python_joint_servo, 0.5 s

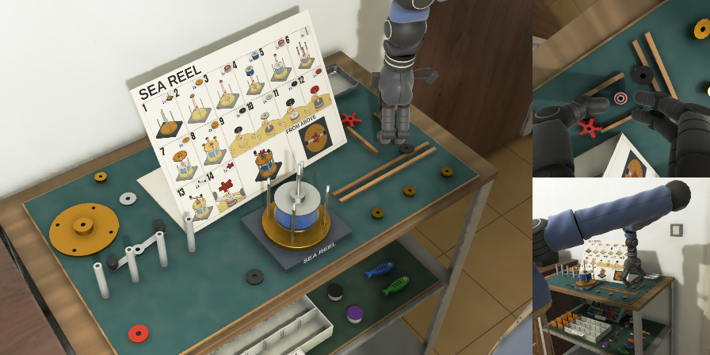R joints 116 54 -128 117 -69 5 11, 662 -372 40, 0 0 -100, -74 68 0, 33, tips 0 -29 159, 15 27 160, -15 27 160. Torso joints 675. Base. Camera 54 594 1039, 49 -49 -72, -70 -72 1
arm.servo_j([2.016, 0.947, -2.230, 2.037, -1.201, 0.096, 0.196])
arm.gripper.move(0.033)
arm.move_thumb(0.000, -0.029, 0.159)
arm.move_index(0.015, 0.027, 0.160)
arm.move_middle(-0.015, 0.027, 0.160)
torso.move(0.675)
base.move(0.000, 0.000, 0.000)

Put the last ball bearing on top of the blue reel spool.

arm.servo_j([2.006, 0.948, -2.231, 2.037, -1.195, 0.082, 0.199])
arm.move_thumb(0.000, -0.029, 0.158)
